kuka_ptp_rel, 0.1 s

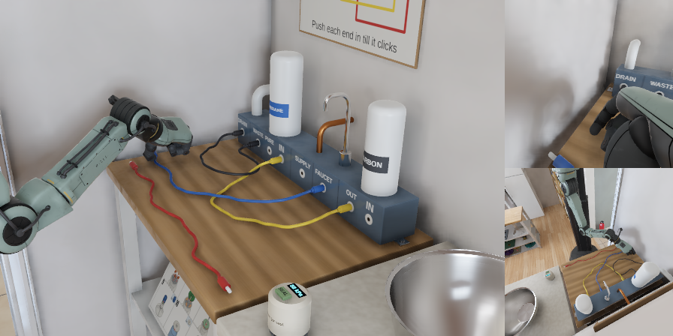R joints -46 12 106 14 -66 25, 438 510 880, -17 51 -84, 85 51 14, 40, tips 19 16 143, 19 99 145, 8 52 90, -14 49 79. Torso joints 594. Base. Camera 568 -889 1465, 6 91 -41, 100 -7 0

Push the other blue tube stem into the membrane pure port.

PTP_REL {A1 -0.47, A2 0.05, A3 1.56, A4 -1.55, A5 -1.64, A6 2.09}
GRIP(37.0)
SET_thumb({thumb_x 0.9, thumb_y 2.1, thumb_z -4.6})
SET_index({index_x 0.5, index_y -3.0, index_z -4.5})
